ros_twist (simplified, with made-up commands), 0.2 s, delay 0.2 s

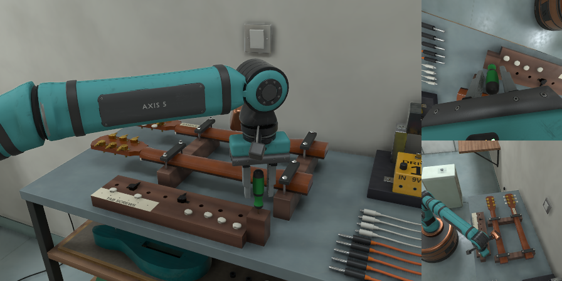R 579 -654 123, 0 0 -100, -46 89 0, 36. Base. Camera -72 -845 555, 83 37 -42, 39 -92 -4

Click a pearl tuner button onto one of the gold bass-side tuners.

twist: {linear: {x: -0.014, y: 0.044, z: 0.098}, angular: {x: -0.07, y: 0.07, z: 0.44}}
gripper: {position: 0.036}
cmd_vel: {linear: {x: 0.000, y: 0.000}, angular: {z: 0.00}}
